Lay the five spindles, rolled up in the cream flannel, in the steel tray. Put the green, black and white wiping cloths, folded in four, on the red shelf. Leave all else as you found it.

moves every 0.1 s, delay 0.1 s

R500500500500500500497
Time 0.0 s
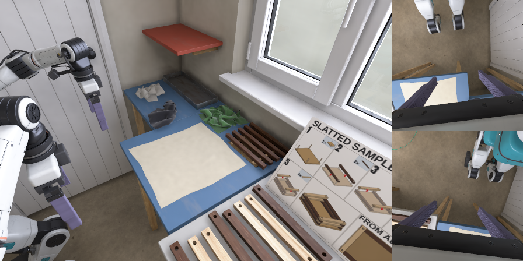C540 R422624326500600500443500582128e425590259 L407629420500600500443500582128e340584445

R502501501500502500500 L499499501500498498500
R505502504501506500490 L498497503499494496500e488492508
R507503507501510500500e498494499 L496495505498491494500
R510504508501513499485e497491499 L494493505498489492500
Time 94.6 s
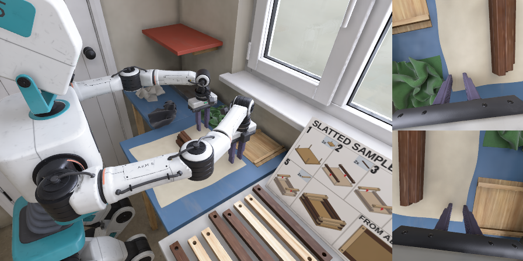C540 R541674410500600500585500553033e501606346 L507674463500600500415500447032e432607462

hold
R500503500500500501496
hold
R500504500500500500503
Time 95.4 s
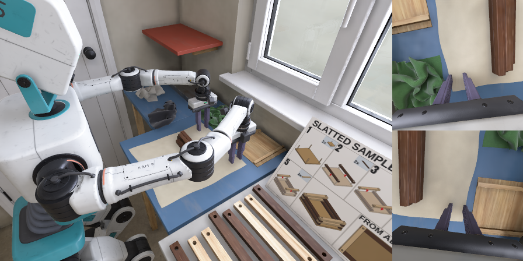C540 R541674410501600500585499553032e501606346 L507674463500600500415500447032e432607462

R499504499 L499505499
R499504499500500500490 L498504499500500501490
R498504498 L498504498
R498504498499500500497 L498504498500500500492
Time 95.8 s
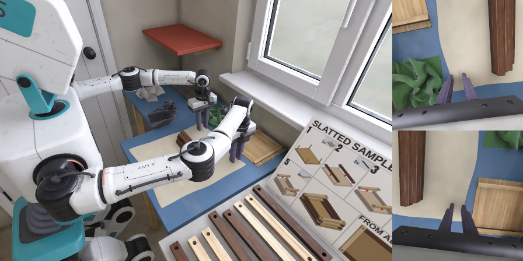C540 R540674410500600500585499553022e502606346 L507674463500600500415500447026e431607462

R498504498 L497504499
R497504498500500501496 L497504499499500501497
R497504498 L497504498
R498504498499499501495 L497504498500500501495
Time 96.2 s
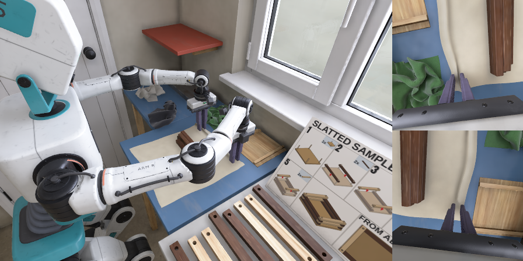C540 R539674409500600501585499553016e502606344 L506674462500600500415500447016e431607464

R497504498 L497504499
R497504498500500500497 L497505499500500500497
R498504498 L497504499
R498505498499500501497 L497504498499500501497
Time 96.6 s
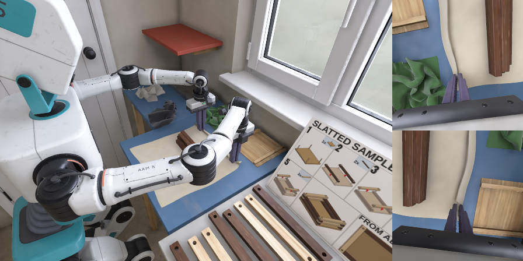C540 R539674409501600501585499553006e502606343 L505674461501600500415501447006e430607465

R497505498499500501500 L497505498
R497504498 L497505499
R497505498 L497505499
R498504498 L497505499
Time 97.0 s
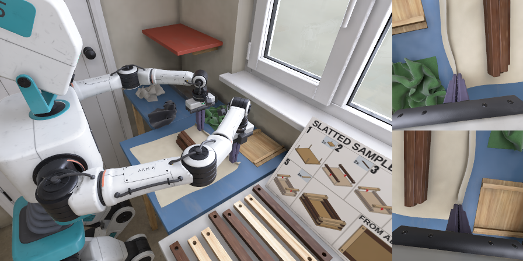C540 R538674408501600500585499553002e503606342 L504674461501600500415501447002e429607466

R498504498 L497505499
hold
hold
hold
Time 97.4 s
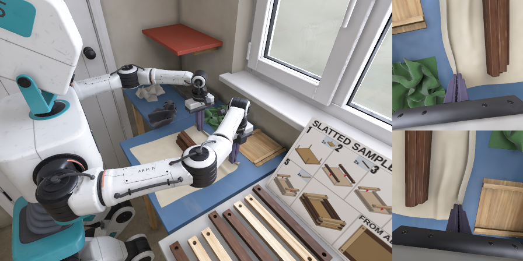C540 R537674408501600500585499553002e503606341 L504674461501600500415501447002e428607467

hold
R499500498500500500500 L498501499500500501500
R498495498500500499500 L497496498501500500500
R496488497501500498500 L495489498502500498500
R495483497502500497500 L494483497503500497500
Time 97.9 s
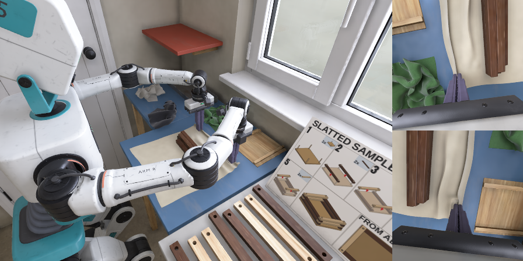C540 R537673408501600501585499553002e503606340 L503673460501600500415501447002e428607468

R494482496502500496500 L494482496503500496500
R493483495502500495500 L493484496502500496500
R492485495503500495500 L492484496502500496500
R491486495503500496500 L491486494503500496500
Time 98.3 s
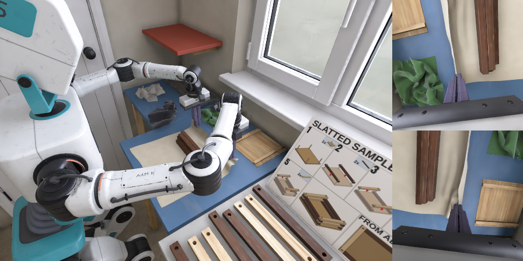C540 R534665406509600504584490553002e504602332 L500665458508600505416509447002e423602474

R490487494503500496500 L490487493503500495500
R489487493503500495500 L489487494503500495500
R489487493503500495500 L489487494503500495500
R489489493503500496500 L488489493503500496500
